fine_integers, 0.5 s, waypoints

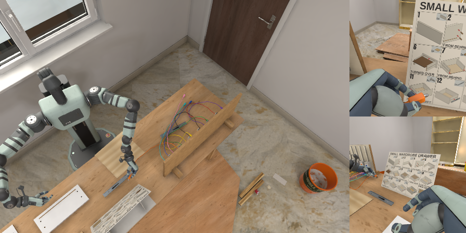R 496 -326 236, -32 72 -62, 91 41 1, 15, tips 12 20 105, 12 59 105, 5 37 62, -8 34 55. L 624 156 128, 37 -65 -66, -75 -63 21, 2, tips 13 -29 104, 13 -49 105, 5 -37 55, -8 -34 50. Base. Camera 1157 87 1892, -38 29 -88, 53 84 5
49622,-32566,23598,-12548,-19476,-6191,1545,1209,1989,10456,1227,5912,10544,549,3674,6196,-836,3367,5514,62436,15577,12818,22896,-9369,8805,161,1316,-2867,10415,1324,-4873,10543,538,-3702,5540,-812,-3367,4989,0,0,0

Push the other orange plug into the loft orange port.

49619,-32525,23603,-12549,-19475,-6194,1527,1188,1995,10443,1212,5862,10527,541,3605,6263,-838,3366,5524,59156,28899,15685,23747,-3020,9142,32,1439,-3848,10120,1465,-3848,10188,540,-3757,5278,-813,-3467,4821,17,5,-3
